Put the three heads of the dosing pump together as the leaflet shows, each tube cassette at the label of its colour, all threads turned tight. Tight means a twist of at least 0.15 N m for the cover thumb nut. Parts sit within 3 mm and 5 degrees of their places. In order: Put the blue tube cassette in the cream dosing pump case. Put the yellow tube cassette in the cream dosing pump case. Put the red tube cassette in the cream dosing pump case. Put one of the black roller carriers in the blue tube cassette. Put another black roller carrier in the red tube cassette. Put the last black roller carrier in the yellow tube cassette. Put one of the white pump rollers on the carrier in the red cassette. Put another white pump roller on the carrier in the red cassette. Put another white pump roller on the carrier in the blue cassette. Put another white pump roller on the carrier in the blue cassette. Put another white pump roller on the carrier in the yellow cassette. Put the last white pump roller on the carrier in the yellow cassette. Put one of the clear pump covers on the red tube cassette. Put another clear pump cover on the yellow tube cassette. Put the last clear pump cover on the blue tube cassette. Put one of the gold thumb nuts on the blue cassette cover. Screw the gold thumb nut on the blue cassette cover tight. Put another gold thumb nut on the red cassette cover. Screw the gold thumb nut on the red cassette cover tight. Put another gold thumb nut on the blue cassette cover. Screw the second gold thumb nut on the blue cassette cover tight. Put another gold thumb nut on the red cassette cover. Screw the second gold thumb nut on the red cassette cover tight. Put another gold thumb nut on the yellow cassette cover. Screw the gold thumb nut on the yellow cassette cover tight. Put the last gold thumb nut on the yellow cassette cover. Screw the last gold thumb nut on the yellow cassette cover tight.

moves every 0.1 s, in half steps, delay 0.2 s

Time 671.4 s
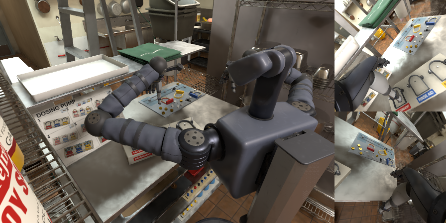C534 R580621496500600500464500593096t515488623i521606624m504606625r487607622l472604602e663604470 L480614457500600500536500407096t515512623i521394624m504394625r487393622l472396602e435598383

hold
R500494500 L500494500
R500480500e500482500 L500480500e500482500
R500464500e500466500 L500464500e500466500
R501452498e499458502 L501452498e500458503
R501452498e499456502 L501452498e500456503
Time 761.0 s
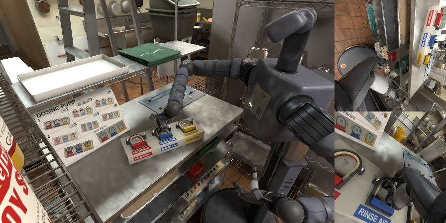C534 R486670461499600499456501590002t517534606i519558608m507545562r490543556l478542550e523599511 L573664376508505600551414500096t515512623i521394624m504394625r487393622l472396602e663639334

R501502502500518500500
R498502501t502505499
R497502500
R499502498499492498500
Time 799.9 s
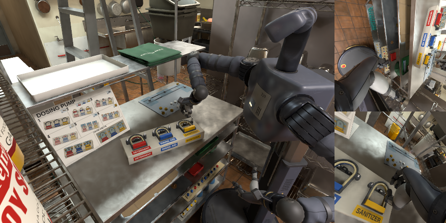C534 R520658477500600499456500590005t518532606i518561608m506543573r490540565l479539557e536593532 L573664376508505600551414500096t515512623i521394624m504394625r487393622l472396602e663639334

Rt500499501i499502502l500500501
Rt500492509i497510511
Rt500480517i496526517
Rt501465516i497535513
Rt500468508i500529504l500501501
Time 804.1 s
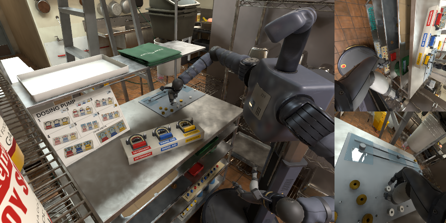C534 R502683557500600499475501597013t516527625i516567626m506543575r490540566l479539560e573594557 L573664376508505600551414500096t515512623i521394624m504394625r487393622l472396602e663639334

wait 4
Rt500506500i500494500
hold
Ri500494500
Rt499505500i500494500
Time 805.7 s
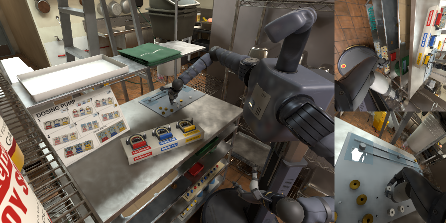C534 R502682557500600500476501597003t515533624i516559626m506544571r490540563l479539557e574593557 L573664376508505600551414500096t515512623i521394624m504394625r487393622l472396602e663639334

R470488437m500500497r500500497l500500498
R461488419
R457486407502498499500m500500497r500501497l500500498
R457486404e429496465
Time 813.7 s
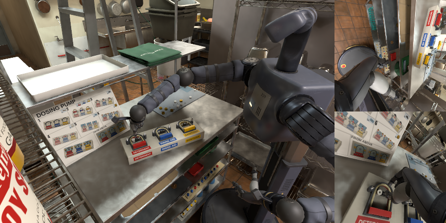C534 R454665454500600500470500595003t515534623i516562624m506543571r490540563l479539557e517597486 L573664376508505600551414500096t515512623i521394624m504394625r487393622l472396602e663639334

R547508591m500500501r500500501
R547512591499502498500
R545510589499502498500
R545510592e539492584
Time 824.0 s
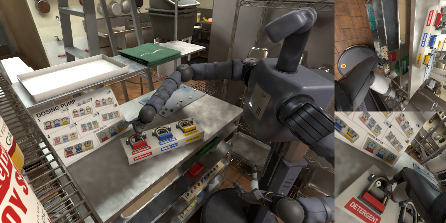C534 R456667446501600501444500583004t515533625i516559626m506545563r490542556l478542551e517596486 L573664376508505600551414500096t515512623i521394624m504394625r487393622l472396602e663639334

hold
R502504499
R502510499
R502510499
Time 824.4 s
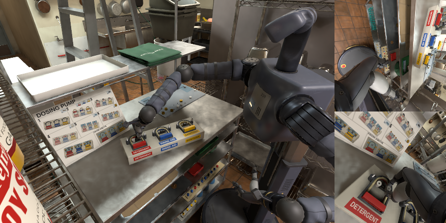C534 R456668446501600501444500583004t515533625i516559626m506545563r490542556l478542551e517597486 L573664376508505600551414500096t515512623i521394624m504394625r487393622l472396602e663639334

R500506500
R500504500
hold
R500500500
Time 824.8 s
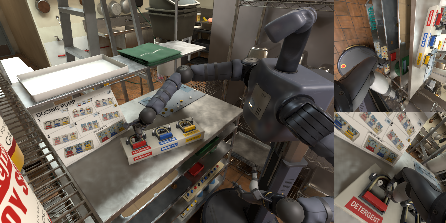C534 R456669446501600501444499583004t515533625i516559626m506545563r490542556l478542551e517598486 L573664376508505600551414500096t515512623i521394624m504394625r487393622l472396602e663639334

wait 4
Rt500505498i501494498
Rt501500500i500499500
Rt500499500i500502500
Rt500498500i500503500
Rt500497500i500504500
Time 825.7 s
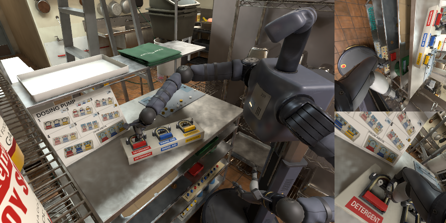C534 R456670446501600501444500583006t515532625i515560626m506545563r490542556l478542551e517598486 L573664376508505600551414500096t515512623i521394624m504394625r487393622l472396602e663639334

Rt500493500i499508500m500500502r500499502l500499501
Rt500496500i499508499m500498506r500497503l501497503
Rm500499504r500499506l500499504
Rm500499507r500499504l500499503
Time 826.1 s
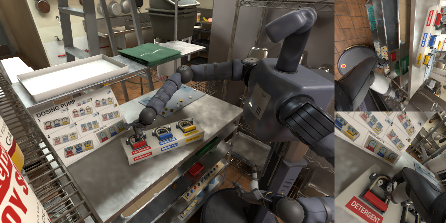C534 R456669446501600501444500583013t515526625i516564625m506545565r490541558l478541552e517598486 L573664376508505600551414500096t515512623i521394624m504394625r487393622l472396602e663639334

Ri499505500m500500505r500500503l501499505
R500490503m500500505r500500502l501499504
R500472503i499505501r500500502l501500504
R506460511i499502501m500500502r500500502e501472520
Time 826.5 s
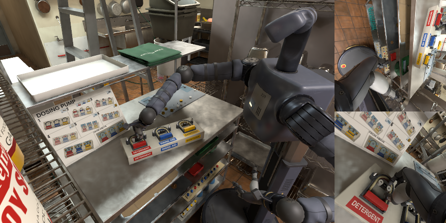C534 R456669446501600502444499583014t515526625i515568624m506544572r490540562l479539558e517597486 L573664376508505600551414500096t515512623i521394624m504394625r487393622l472396602e663639334

R516454526i500498501r500500502e503464539
R529464549500502500500i500496500r500500502e510470561 Le500498500
R541484574500504500500e516482582
R549504591500504500500r500500501e525490595
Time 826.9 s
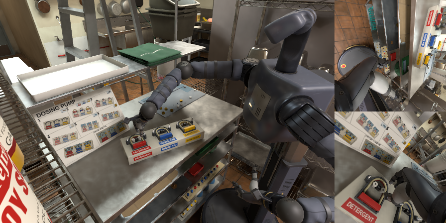C534 R459660452501600501445499583015t515526625i515569626m507543574r490540565l479539560e518591494 L573664376508505600551414500096t515512623i521394624m504394625r487393622l472396602e663639334

R552516594499504498500i500499500e532498595
R551516590499504498500e537500588
R551518590500504500500e542500584
R551518590500504500500
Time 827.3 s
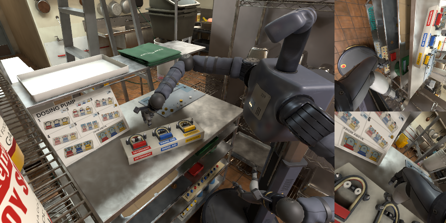C534 R469662470501600501447500585014t515526625i515567625m507544574r490540566l479539560e525590515 L573664377508505600551414500096t515512623i521394624m504394625r487393622l472396602e663639334

R551516590500504500500
R552518591
R552518591500504500500e562500571
R552518591500504500500e568500566
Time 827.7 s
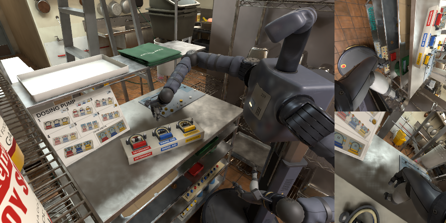C534 R481666492500600501450499586014t515526625i515567626m507544574r490540566l479539560e537591533 L573664376508505600551414500096t515512623i521394624m504394625r487393622l472396602e663639334

R551518590500504500500e574504564
R552518591499504498500e577502559
R552518591500504500500
R552518591500504500500
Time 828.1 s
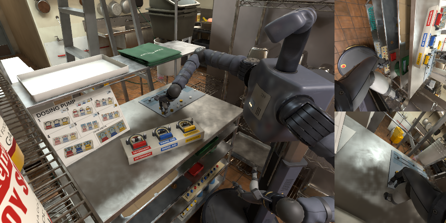C534 R492670509500600500452500588014t515526625i515567626m507544574r490540566l479539560e553591547 L573664376508505600551414500096t515512623i521394624m504394625r487393622l472396602e663639334

R551518590500504500500
R551516590500504500500
R551518590500504500500
R546516581500504500500
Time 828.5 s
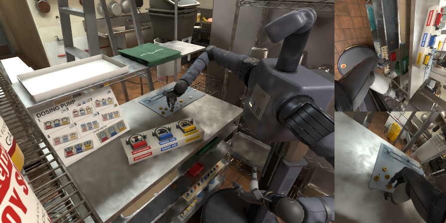C534 R503673529500600500454500589014t515526625i515567626m507544574r490540566l479539560e572592556 L573664376508505600551414500096t515512623i521394624m504394625r487393622l472396602e663639334

R537512565
R522508541
R508504517
hold
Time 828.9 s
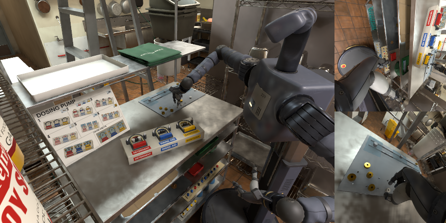C534 R512677546500600500456500590014t515526625i515567626m507544574r490540566l479539560e586592560 L573664377508505600551414500096t515512623i521394624m504394625r487393622l472396602e663639334

hold
hold
hold
hold
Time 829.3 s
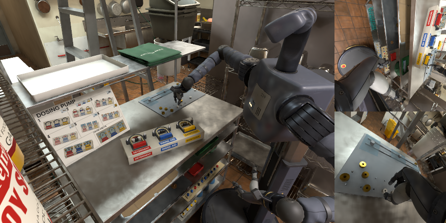C534 R512677546500600500456500590014t515526625i515567626m507544574r490540566l479539560e587592560 L573664376508505600551414500096t515512623i521394624m504394625r487393622l472396602e663639334

hold
R503510500500502500500
R506520501
R504524499
R502524499
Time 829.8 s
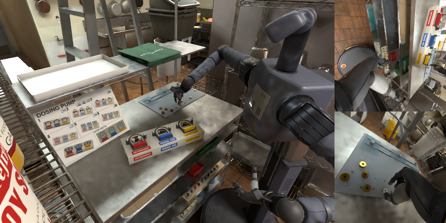C534 R513679546500600500457500590014t515526625i515567626m507544574r490540566l479539560e586593560 L573664376508505600551414500096t515512623i521394624m504394625r487393622l472396602e663639334

R500518500
R500512500
hold
hold
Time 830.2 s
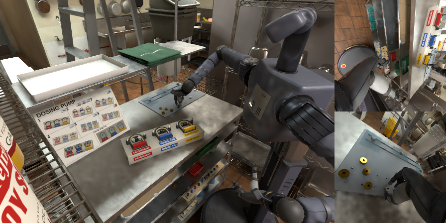C534 R513683546500600500457500590014t515526625i515567626m507544574r490540566l479539560e584593559 L573664376508505600551414500096t515512623i521394624m504394625r487393622l472396602e663639334

hold
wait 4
Rt500506500i501494500
hold
Rt500506500i500494500
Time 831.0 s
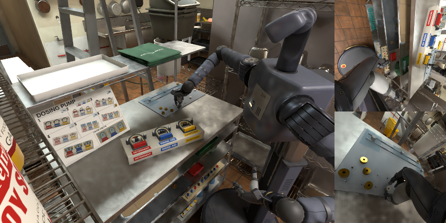C534 R513683546500600500457500590012t515527625i515566626m507544574r490540566l479539560e584593559 L573664376508505600551414500096t515512623i521394624m504394625r487393622l472396602e663639334

Rt500505500i500494500
Rt500505500i500494500
Rt500503499i501497499
Rt500507497i501493497m500500498r500500498l500500498
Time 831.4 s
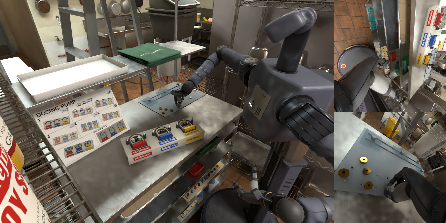C534 R513683546500600500457500590004t515533625i515560627m507544574r490540566l479539560e584593559 L573664376508505600551414500096t515512623i521394624m504394625r487393622l472396602e663639334

Rt501510496i502490496m500500497r500500497
R500494500i501491497m500500497l501500497
R500480500t501511497i501491497m500500497r500500497
R494474487m500500497r500500497l501500497
